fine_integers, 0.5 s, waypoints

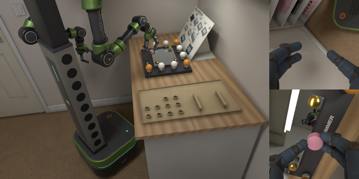R 448 -203 928, 0 -1 -100, -97 22 0, 21, tips 0 -19 145, 12 19 147, -12 19 146. L 164 220 842, 39 0 -92, -92 0 -39, 46, tips 0 32 145, 12 -31 147, -12 -30 147. Base. Camera -439 -1171 1594, 46 65 -61, 75 -65 -12
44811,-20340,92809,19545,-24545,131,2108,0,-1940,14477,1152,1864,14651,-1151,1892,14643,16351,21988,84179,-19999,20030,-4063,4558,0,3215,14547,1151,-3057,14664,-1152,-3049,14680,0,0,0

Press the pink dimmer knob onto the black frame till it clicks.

44104,-14959,91535,20785,-23512,3,641,0,-937,14166,1152,1047,14370,-1152,1100,14419,16344,21949,84190,-19994,20030,-4061,4573,0,3281,14585,1152,-3063,14658,-1152,-3085,14649,-20,9,4
